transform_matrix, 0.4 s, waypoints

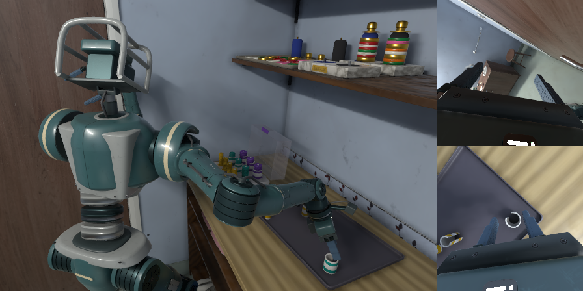R 91 -689 82, 5 -43 -90, -99 -12 0, 52. L 243 329 451, -49 75 -44, 45 -22 -87, 110. Base. Camera -659 -573 667, 88 30 -36, 32 -95 1
right matrix: 0.112 -0.992 0.054 0.091 -0.896 -0.125 -0.427 -0.689 0.430 -0.001 -0.903 0.082; gripper: 0.052
left matrix: 0.747 0.452 -0.487 0.243 0.622 -0.216 0.753 0.329 0.235 -0.866 -0.442 0.451; gripper: 0.110
base: 0.000 0.000 0.000

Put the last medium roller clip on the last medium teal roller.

right matrix: 0.112 -0.992 0.054 0.088 -0.896 -0.125 -0.426 -0.689 0.430 -0.001 -0.903 0.060
left matrix: 0.747 0.452 -0.487 0.243 0.621 -0.215 0.753 0.330 0.235 -0.866 -0.442 0.451
